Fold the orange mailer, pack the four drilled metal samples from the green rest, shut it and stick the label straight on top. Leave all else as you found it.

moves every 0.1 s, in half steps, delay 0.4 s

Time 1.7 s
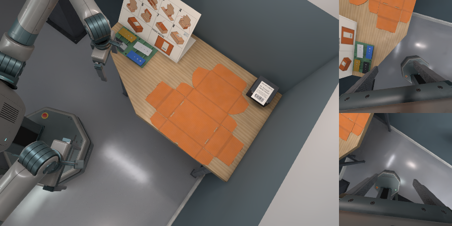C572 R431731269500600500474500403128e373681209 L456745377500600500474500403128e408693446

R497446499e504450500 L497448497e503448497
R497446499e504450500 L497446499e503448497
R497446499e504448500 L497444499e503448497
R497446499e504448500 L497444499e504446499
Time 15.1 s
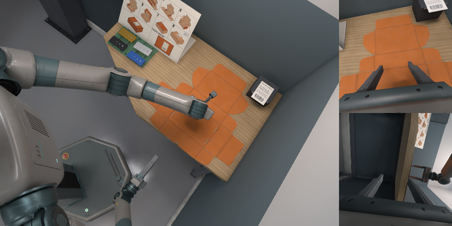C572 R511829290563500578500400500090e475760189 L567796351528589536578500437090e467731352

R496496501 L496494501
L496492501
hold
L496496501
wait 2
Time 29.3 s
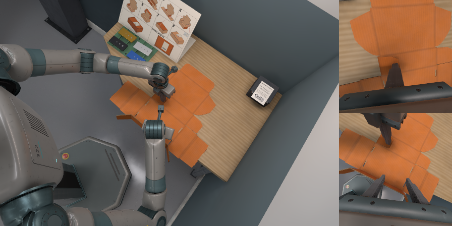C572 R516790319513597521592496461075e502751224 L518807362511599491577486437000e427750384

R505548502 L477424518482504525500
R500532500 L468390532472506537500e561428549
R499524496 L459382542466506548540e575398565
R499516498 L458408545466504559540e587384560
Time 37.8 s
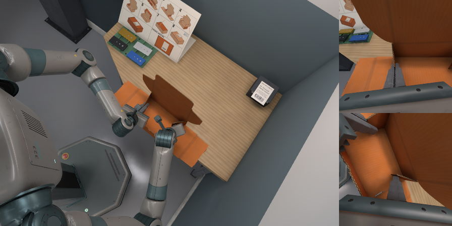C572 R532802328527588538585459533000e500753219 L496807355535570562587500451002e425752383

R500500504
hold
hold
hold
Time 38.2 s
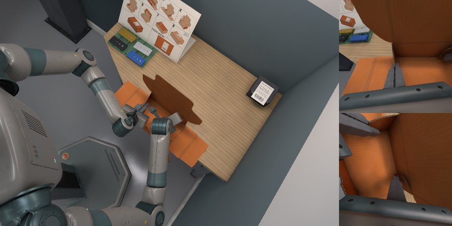C572 R532802333530589535580457542000e502752226 L496807355535570562587500451002e425752383

hold
hold
R503502501
R503504503
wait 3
R482472471490490508500
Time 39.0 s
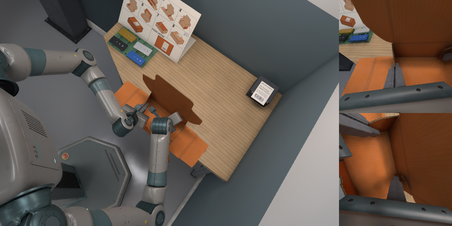C572 R532802333529589535580457542000e502752226 L496807355535570562587500451002e425752383

R462444438482480514500
R453424409474472517500
R450424393471468518511
R454436380468468517500
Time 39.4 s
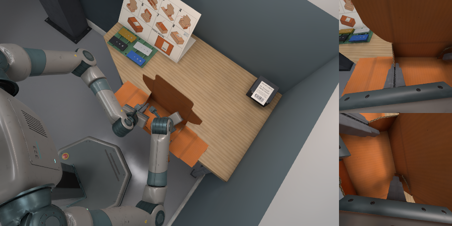C572 R532802333529589535580457542000e502752226 L496807355535570562587500451002e425752383

R458448373465468516525
R457466366469472515500
R454480363473478513517
R451496362476484510500e506470407
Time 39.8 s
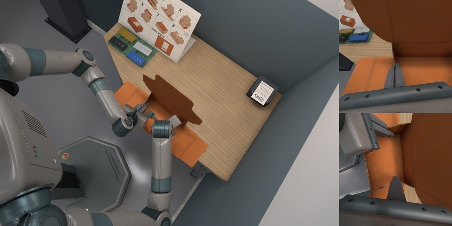C572 R525793322519594528576468556009e508746220 L496807355535570562587500451002e425752383

R447508364480490508515e504464402
R454530380483492507500e495472407
R464552405487494505508
R485578441
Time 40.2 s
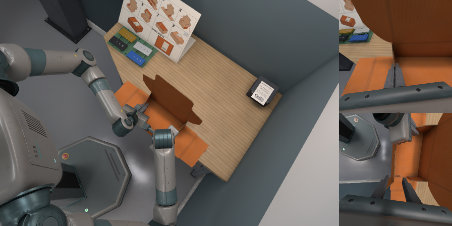C572 R518786301508599515568484572052e513740209 L496807355535570562587500451002e425752383

R510590470
R545574493
R567548505
R580522528
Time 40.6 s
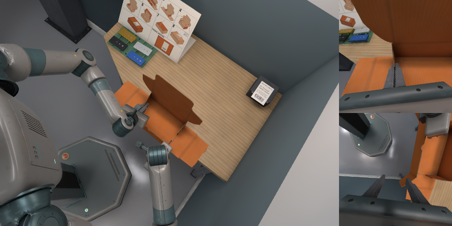C572 R510791279504600505564494577075e511736192 L496807355535570562587500451002e425752383

R574508550
R558502574
R538500588
R510498595
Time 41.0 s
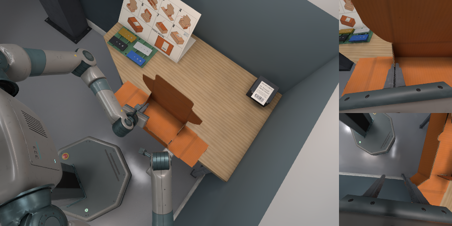C572 R515802277503600504564496577075e510736190 L496807355535570562587500451002e425752383

R486498594
R461498585
R442498575 L500534500491502504500
R434500561
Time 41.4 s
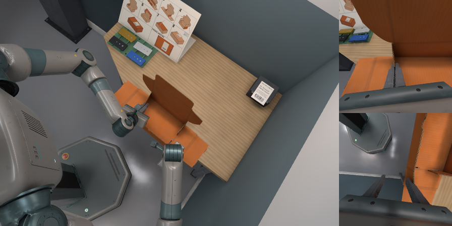C572 R526803288502600503564496577074e514737204 L496807355535570562587500451002e425752383

R439500546
R460500529
hold
hold
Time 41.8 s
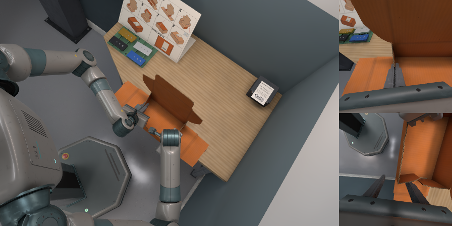C572 R521802300503600503564496577075e514740214 L496807355535570562587500451002e425752383

hold
R501502502500500500460
R501502502500500500460
R500500500500500500460
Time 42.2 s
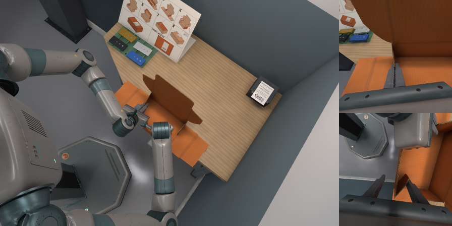C572 R514802306503600504564495577075e512742219 L496807355535570562587500451002e425752383

R500500500500500500464
hold
hold
R499500496498498501540
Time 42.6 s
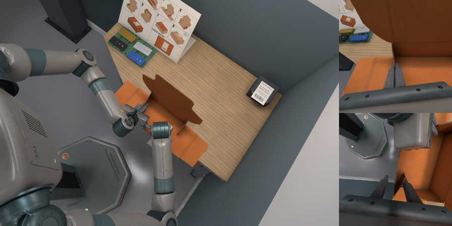C572 R513802306503600504564495577036e512742220 L496807355535570562587500451002e425752383

R499500496498498501540
R499500498498498501540
R501500502498500501524
hold
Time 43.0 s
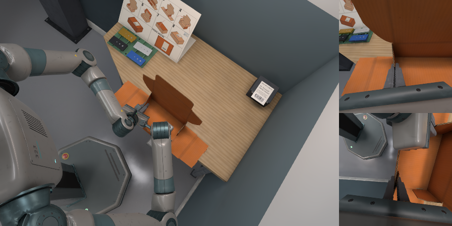C572 R514802307504600505564494576010e512743219 L496807355535570562587500451002e425752383

hold
R503498503
R509482512502500499500
R518466523
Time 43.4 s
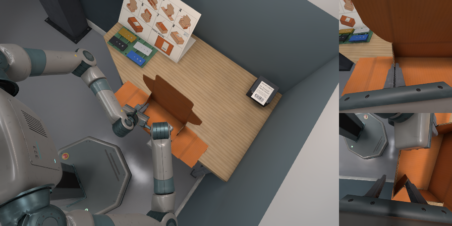C572 R513802306503600504564495577070e512742219 L496807355535570562587500451002e425752383

R522456528503500497500
R520460529
R518470523
R514476518502500499500
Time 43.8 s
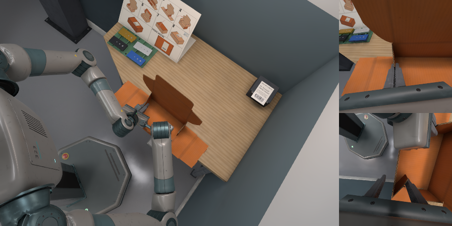C572 R514802306503600504564495577070e512742220 L496807355535570562587500451002e425752383

R509462505
R505444491504504500490
R508438471511516500500
R513446458515528500500
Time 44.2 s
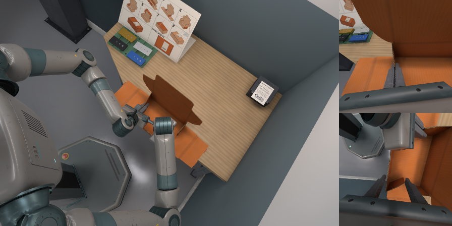C572 R517795311505600505564493577070e515739224 L496807355535570562587500451002e425752383

R511466463513524499500
R509482479508516499500
hold
hold
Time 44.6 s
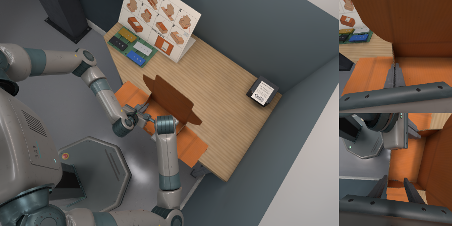C572 R519786309505599509567490573060e517737219 L496807355535570562587500451002e425752383

hold
hold
R506512476514518498500
R511524452531538496493
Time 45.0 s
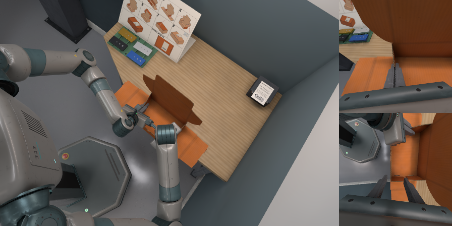C572 R520783305507599513574486566060e516737214 L496807355535570562587500451002e425752383

R517532429544554497500
R519534423551560499493
R519532423553560503500e391516324
R520534427553558504492
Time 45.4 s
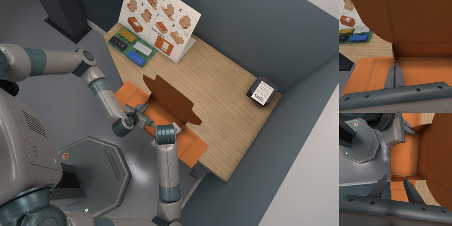C572 R520783305507599515575485565060e516738213 L496807355535570562587500451002e425752383

R523534433554556506500
R527536438557556507493
R532538446557554507500
R537542453558554509500
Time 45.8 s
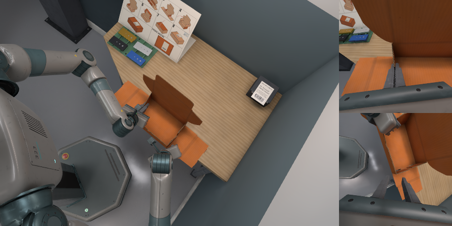C572 R523789293516592536590472532045e502742186 L496807355535570562587500451002e425752383

R543544461559552508500
R546546469560550510495
R548550474563548511500
R549552478565544513500
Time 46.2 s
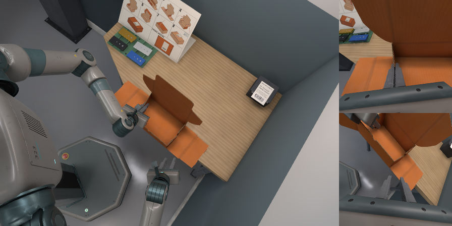C572 R526795282527578556596472493030e482742164 L496807355535570562587500451002e425752383

R550554480566540514500
R551554482569538516496
R553552492564532515500
R555548502558526511500
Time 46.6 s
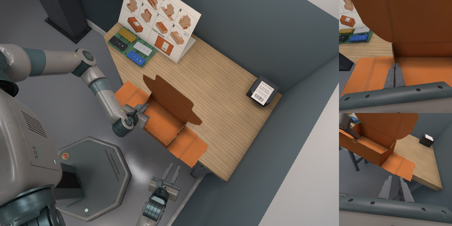C572 R534803275543556571589489456025e461746158 L496807355535570562587500451002e425752383

R557542524545518504500
R557536546529510497500
R554520558516506496500
R545500553
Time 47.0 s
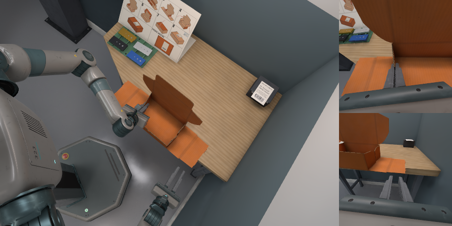C572 R541810272553534578579513440021e460749160 L496807355535570562587500451002e425752383

R533466534502502499500
R521436515500502500508
R510416509503500503500
R499410513506500509520
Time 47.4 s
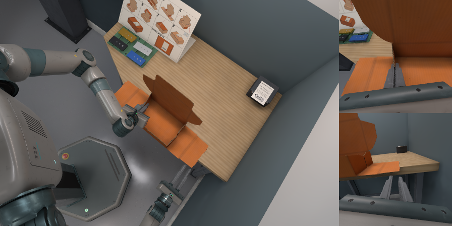C572 R551816278559517579574526439021e469755173 L496807355535570562587500451002e425752383

R488412524506498515500
R476418536504496522512
R465424546500492528500
R456434552496488534510
